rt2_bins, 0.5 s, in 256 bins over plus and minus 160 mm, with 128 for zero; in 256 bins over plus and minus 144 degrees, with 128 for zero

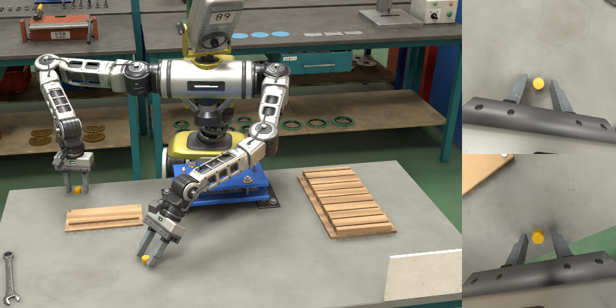R 261 -400 14, 0 0 -100, -7 -100 0, 44. L 616 -135 18, 42 -49 -77, -76 -65 0, 44. Base. Camera 1948 104 1002, -89 -1 -45, -2 100 1

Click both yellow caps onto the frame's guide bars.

0 128 128 128 128 128 128 246 128 128 128 128 128 128 247 128 128 128
